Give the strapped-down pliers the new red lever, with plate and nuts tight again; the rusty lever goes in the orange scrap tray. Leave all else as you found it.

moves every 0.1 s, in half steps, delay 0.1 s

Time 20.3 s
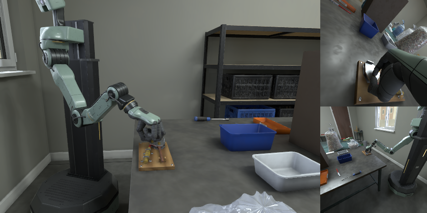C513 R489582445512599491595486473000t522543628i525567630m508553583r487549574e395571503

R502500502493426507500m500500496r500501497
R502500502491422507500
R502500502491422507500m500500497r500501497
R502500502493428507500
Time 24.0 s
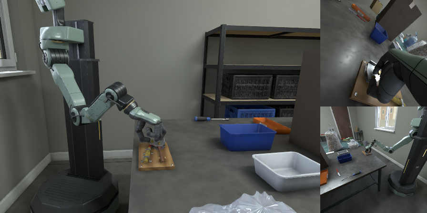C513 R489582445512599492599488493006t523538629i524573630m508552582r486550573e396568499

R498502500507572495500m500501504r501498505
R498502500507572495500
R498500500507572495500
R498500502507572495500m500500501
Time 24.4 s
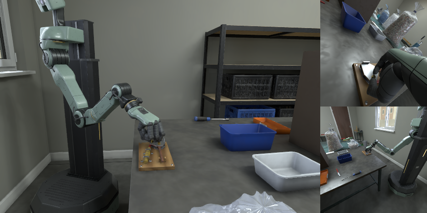C513 R489582445512599492575485436006t522539629i524573630m508553589r487548579e396574508

R498502502507572495500
R498502502507574495500
R500502502508574497500r500500501
R500500502508576497500
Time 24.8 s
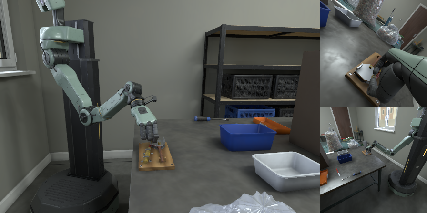C513 R488583445513599492528488405005t522539629i524573630m508552589r487548579e401573514

R500500502509580495500
R500500504509578495500
R500500504508566497500
R498498502506552499500
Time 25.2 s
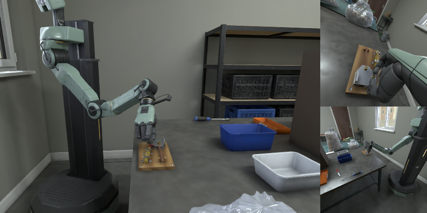C513 R488583446513599491471495404005t522539629i524573630m508552589r487548580e413563515

R498498502504530500500
hold
R500500500
hold
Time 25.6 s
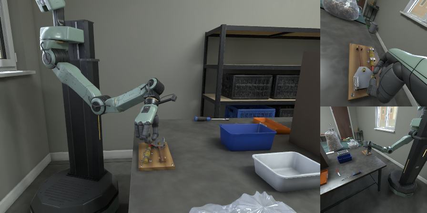C513 R488583446512599491453498412005t522539629i524573630m508552589r487548580e418557514

Rt500502500i500499500
Rt500505500i500496501
R500500500500498500500
R500500500500496500500t500504500i500496500
R500500500498492502500t500500499i500498499
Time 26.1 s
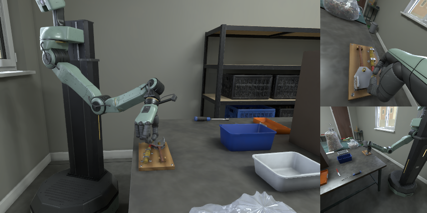C513 R488583446512599491454498411000t522542629i524570631m508552589r487548580e418557514

R500500498496474502500t501505497i502493496m500500498r500500497
R500500498495454505500t501511494i502488493m500500496r500500496
R498500498493436505500t501512494i502488493
R500500498491424505500i502488494m500500496r500500496
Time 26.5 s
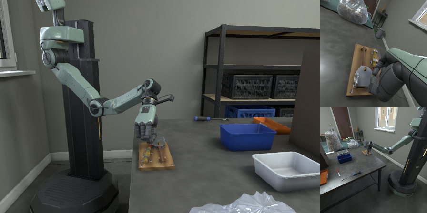C513 R488583446512599491473495404000t522544628i525568630m508553587r487548578e414562515

R500500498491422507500i502489495m500500496
R500500498491424507500t502510495i502490495m500500496r500500497
R500500498491426505500t502508496i502491495m500500496r500501497
R502500498493426505500t501507497i501492496m500500496r500501497
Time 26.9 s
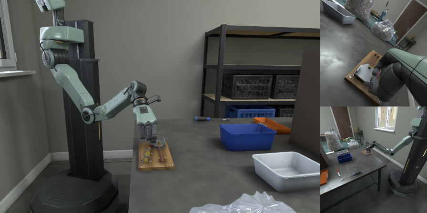C513 R488582445511599491530488406000t522544628i524568631m508553582r487548574e403571515

R502500498493428505500t501506497i501493496r500501497
R502500500493428505500i501494497m500500497r500501497
R502502500493428505500t501505497i501495497m500501497
R502502500493428505500t501505498r500501498
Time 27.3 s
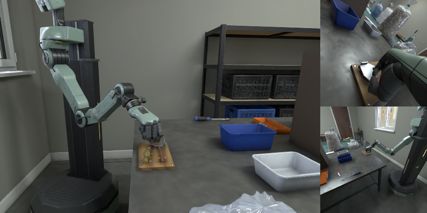C513 R489582445511599491576485437000t522544628i524568631m508553578r487550570e396574509

R502500500493428505500i501496498r499502499
R504500500493428507500i501495498
R504500500491426507500
R502500502491424505500
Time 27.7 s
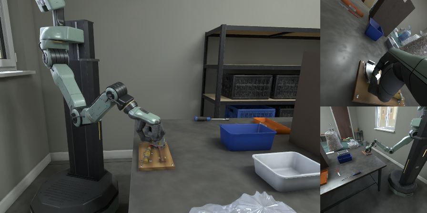C513 R489582445511599491598487487000t522543628i525567630m508554576r486552568e396569500

R502502502493424507500
R502502502493424507500
R502500502493432505500t501505498i500497498
R502500502493440505500
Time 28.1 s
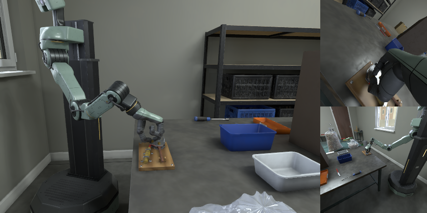C513 R490582445512599491589493545000t522543628i525567630m508554576r486552568e401556490

R502502504493442507500
R502502504493446507500
R502502502495452505500t502506497i501496498
R500502502495460505500
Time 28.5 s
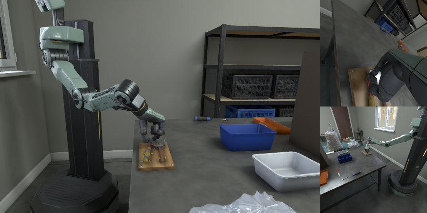C513 R490582445512599491565499576000t522543628i525567630m508554576r486552568e409540483

R500500502496478502500t501507497
Ri501495498
hold
R500502502
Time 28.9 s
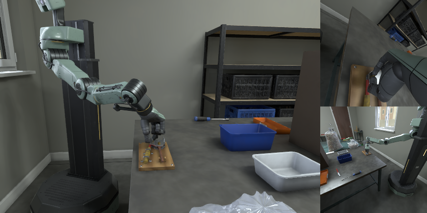C513 R490582446512599491545502590000t523543628i525567630m508554576r486552568e413530481

Rt500505498i500497499
R500502502500504500500t500502499i500499499
R500502500500510500500t500499500i500501500
R500502500502524498500
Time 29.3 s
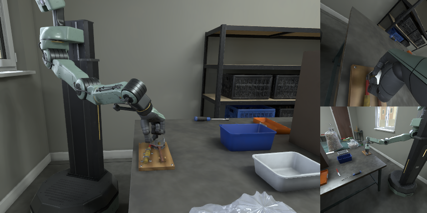C513 R490582446512599491545502589000t522543628i525567630m508554576r486552568e412530481

R500502500504538498500t500499500i500501500
R500502498505548495500i500502500
R500502498507556495500t501497500i500504500
R498502498507560495500t501497500
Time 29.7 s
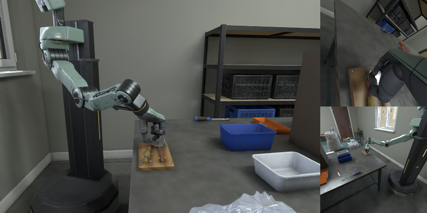C513 R490582445512599491566499575001t522541629i525568630m508554576r486552568e408543484

R498500498507562493500t501497500
R498500498507568493500i499501500m500500501r500499501
R498500498507576493500t499501500i499502500m500499506r500498505
R498500500507578493500m500498509r501497508
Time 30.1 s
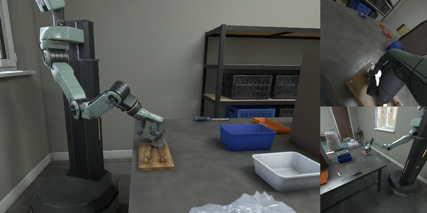C513 R490582445512599492590493542006t523538628i525572630m508554576r486552568e400559491

R498500500509576493500m500498509r501497508
R498500498509574493500m500500507r500499506
R498500500507572493500m500501505r500500504
R496500500505572493500
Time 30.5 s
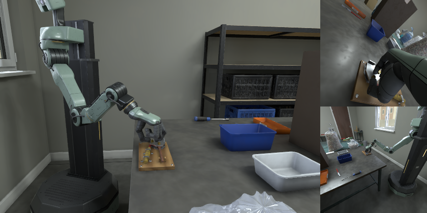C513 R489582445512599492598487484004t522539629i524574630m508551585r487548576e396570502

R498500502505572493500
R498500502507572495500
R498500502507572495500
R498500502507574495500
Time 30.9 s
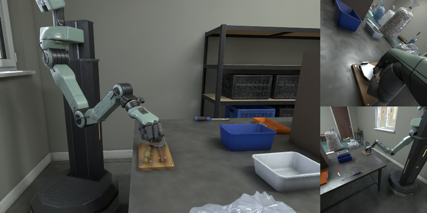C513 R489582445513599492574485435005t522539628i524574630m508552589r487549579e397574510

R498500502507574495500
R500500502507574495500
R500500502507576495500
R500500504509578495500
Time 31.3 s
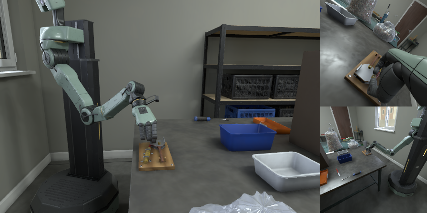C513 R488582445513599492520489403005t522539628i524574630m508552589r487549579e404571515

R500500504509578495500
R500500502508566497500
R498498502506550499500
R498498502504528500500
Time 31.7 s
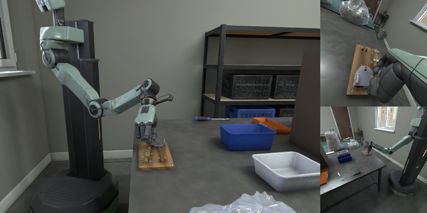C513 R488583446513599491465496407005t522539628i524574630m508552589r487549579e415560515

hold
hold
R500498500
Rt500503500i500497500
R500500500500496500500t500504500i500496500
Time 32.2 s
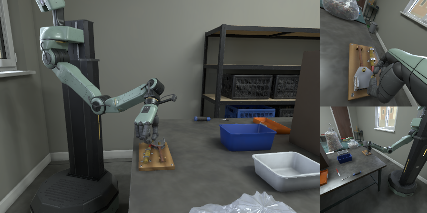C513 R488583446512599491453498412005t522539628i524574630m508552589r487549579e418557514

Rt500504500i500496500
R500500500498492502500t500503500i500496500
R500500498496474502500t500500499i500499499
R500500498495454505500t501506496i501493496m500500497r500500498
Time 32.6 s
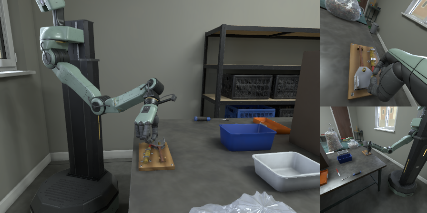C513 R488583446512599491457497410000t522543629i524570631m508552589r487549579e417557514

R500500498493436505500t502512493i502488493m500500496r500500496
R500500498491424505500t502514493i502487493
R500500498491422507500m500500496r500500497
R502500498491424507500m500500496r500500497
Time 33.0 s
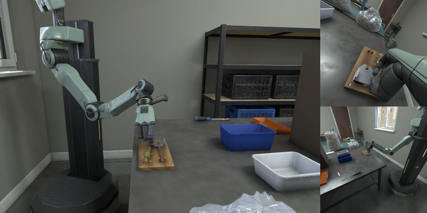C513 R488583446512599491502491400000t522544627i525568629m508553586r487549576e408568516

R502500498491426505500t502512495i502489495m500500496r500500497
R502500498493428505500t502511495m500500496r500501497
R502500498493428505500t502510495i502490495m500500496r500501497
R502502498493428505500t503509496i502492495r500501497
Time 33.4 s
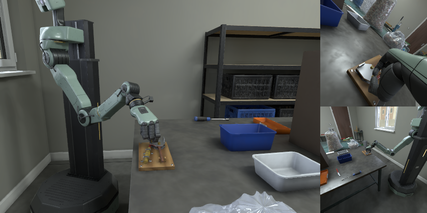C513 R489582445511599491556486418000t521544628i524568630m508553581r487549572e399573513

R504502500491428505500t502507496i501493496m500501497r500501497
R504502500493428505500t502506497i501494497
R504502500493428507500i501495497m500501498r500501498
R504502500493428507500r500501499
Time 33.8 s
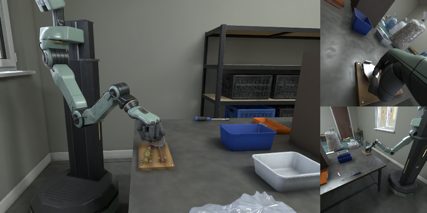C513 R489582445512599491591485461000t521544628i525568630m508554577r487550569e395572505

R502502502493426507500
R502502502491424507500t502507497
R502502502491424507500t502508497i501494497
R502500502493426507500
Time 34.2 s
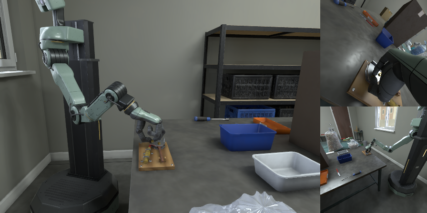C513 R489582445512599491599489510000t522543628i525568630m508554576r487551568e398563495

R502500504493430505500t502509497i501493497
R502500504493438505500t502509496
R502502504493442505500
R502502504493446505500t501508496i501494497
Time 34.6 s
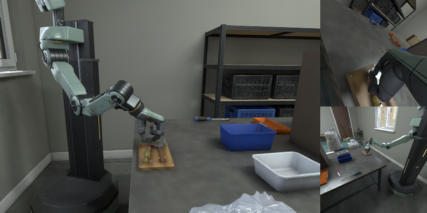C513 R490582445512599491576496565000t522543628i525567630m508554576r487551568e405548486

R502502502495452505500t501507497i501495498
R500502502495462505500
R500502502497478504500
Ri501496498
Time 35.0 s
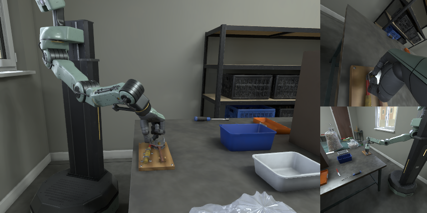C513 R490582446513599492548501588000t522543628i525567630m508554576r487551568e412532481

hold
R500502502498502500500t501506497
hold
hold
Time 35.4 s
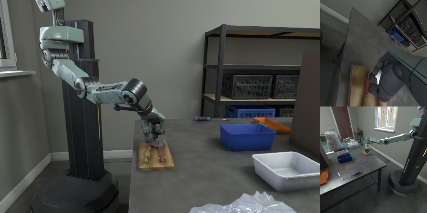C513 R490582446512599492544502590000t522543628i525567630m508554576r487551568e413529481

R500500500500500500500
hold
hold
hold
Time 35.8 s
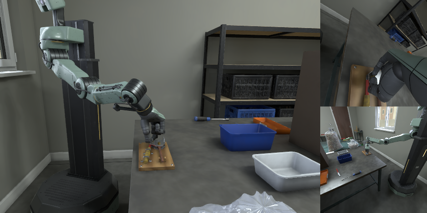C513 R490582446512599492544502590000t522543628i525567630m508554576r487551568e413529480

R500500500500500500500
hold
hold
hold
R500502502498504500500i500497499
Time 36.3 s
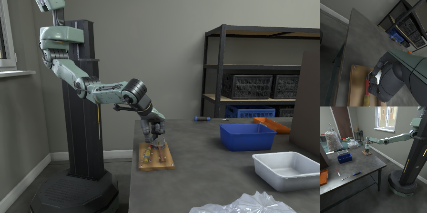C513 R490582446512599492544502590000t522543628i525567630m508554576r487551568e413528480

R500502502500510500500t501503499i500499500
R500504500502524498500t500499500i500501500
R502504500504538498500
R500502500505548495500t500499500i500501500
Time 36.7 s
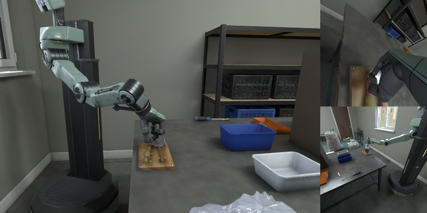C513 R490582446512599491555501583000t522542628i525568630m508554576r487551568e411534482

R500502500507554495500t500499500i500501500
R498502500507558495500t501498500i500502500
R498502498507560493500t501497500i500503500
R498502498507568493500t501497500
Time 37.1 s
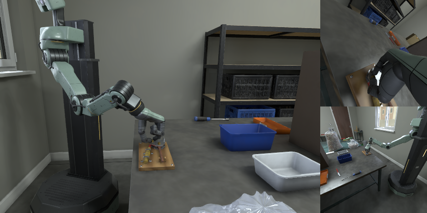C513 R490582445512599491584495554003t522540629i525569630m508554576r487551568e404550487

R498500498507576493500
R498500498507576493500t500501500i499502500m500499505r500498504
R498500500509576493500m500499507r500497507
R498500500509576493500i499502500m500500507r500497508
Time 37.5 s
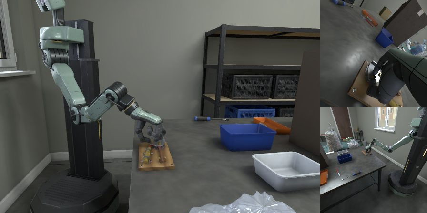C513 R490582445512599491599489508006t522538629i525571630m508554577r487551568e397565496

R498500500507574493500m499500507r500499507
R496500498505572493500m499500506r500500505
R498500500507572493500m500499504
R498500500507572495500m500500502
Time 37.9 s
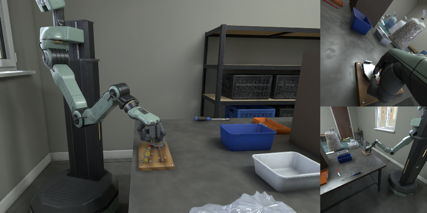C513 R489582445512599492587485453005t522539628i524574630m508553586r487548578e395573506

R498500502507572495500m500500502
R498500502507574495500
R498500502507574495500
R500500502507574495500r500500501
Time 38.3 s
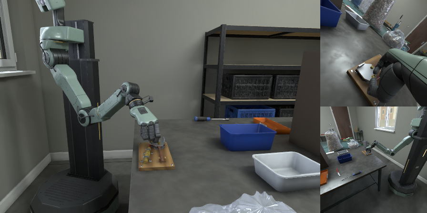C513 R489583445513599492548487413005t522539628i524574630m508552589r487548579e400573513

R500500502507576495500
R500500502507580495500
R500500502509578495500
R500498502508568497500
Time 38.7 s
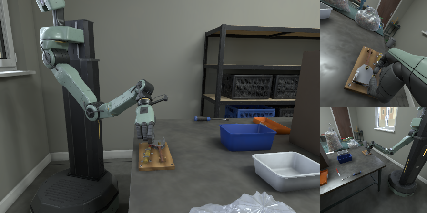C513 R488583446513599491484493401005t522539628i524574630m508552589r487548580e409566516

R498498502506552499500
R500498502504528500500
hold
R498498500500502500500
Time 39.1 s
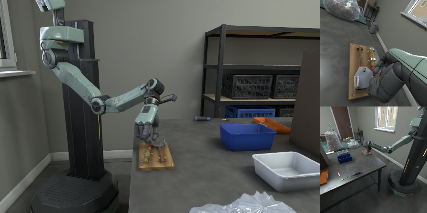C513 R488583446512599491454498411005t522539628i524574630m508552589r487548580e418557514

hold
R500500500
Rt500501500i500499500
R500500500500498500500t500504500i500496500
